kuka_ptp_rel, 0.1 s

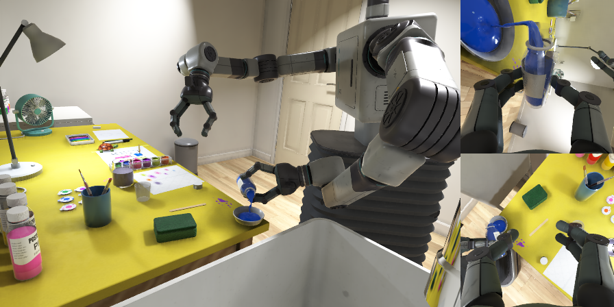R joints 86 -6 -79 51 -87 66 -124, 568 261 220, -1 53 -85, 100 -5 -5, 60, tips 0 -39 145, 12 38 146, -12 38 147. L joints 46 72 -114 125 -61 -75 -54, 399 254 71, 95 -3 -30, 30 -1 95, 36, tips 0 27 145, 12 -26 146, -12 -26 146. Torso joints 238. Camera 365 1015 404, 11 -95 -30, -99 -14 6

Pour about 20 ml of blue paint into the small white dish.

R: GRIP(60.4)
L: GRIP(21.6)
